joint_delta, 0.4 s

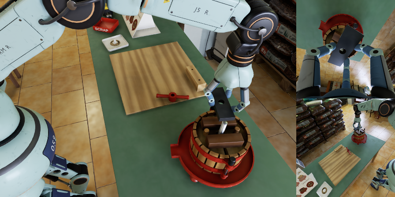R joints 12 48 55 1 71 0, 634 -134 1014, 0 0 -100, 98 -22 0, 50, tips 0 -35 148, 26 18 147, -26 18 147. Torso joints 302. Base. Camera 319 -480 1491, 16 65 -74, 96 -27 -3

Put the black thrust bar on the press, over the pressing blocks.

R498497503499500503485t500526491i496484496m507483495 B501465499
